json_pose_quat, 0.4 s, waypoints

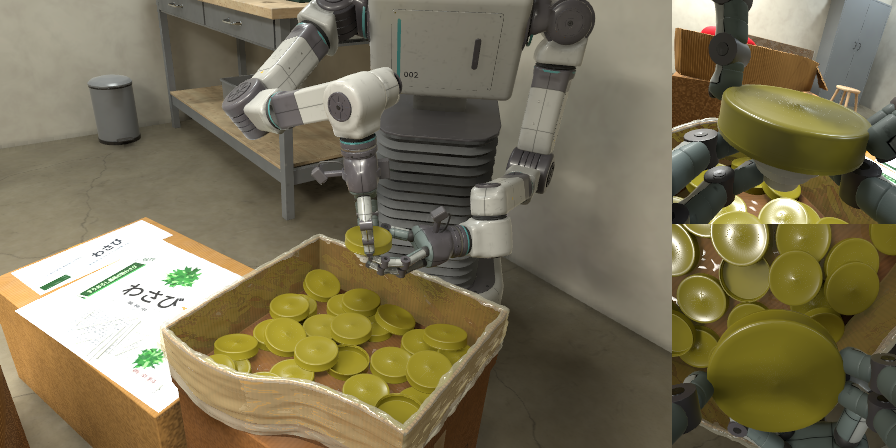R 677 -88 669, -2 14 -99, -99 -17 -1, 73, tips 0 -51 145, 12 40 146, -12 40 146. L 678 -80 632, 46 -89 0, -88 -45 17, 36, tips 0 31 144, 12 -27 146, -12 -18 146. Camera 1503 24 1122, -87 -18 -46, -21 98 1
{"right": {"position": [0.677, -0.088, 0.669], "rotation": [0.047, -0.764, 0.642, 0.051], "gripper": 0.073, "thumb": [0.000, -0.051, 0.145], "index": [0.012, 0.040, 0.146], "middle": [-0.012, 0.040, 0.146]}, "left": {"position": [0.678, -0.080, 0.632], "rotation": [0.418, 0.633, -0.316, 0.570], "gripper": 0.036, "thumb": [0.000, 0.031, 0.144], "index": [0.012, -0.027, 0.146], "middle": [-0.012, -0.018, 0.146]}}

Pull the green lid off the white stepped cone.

{"right": {"position": [0.677, -0.088, 0.667], "rotation": [0.046, -0.764, 0.642, 0.052], "gripper": 0.058, "thumb": [0.000, -0.001, 0.132], "index": [0.012, 0.006, 0.138], "middle": [-0.012, 0.006, 0.138]}, "left": {"position": [0.684, -0.075, 0.631], "rotation": [0.418, 0.636, -0.308, 0.571], "gripper": 0.002, "thumb": [0.000, 0.018, 0.140], "index": [0.012, -0.018, 0.143], "middle": [-0.012, -0.009, 0.143]}}
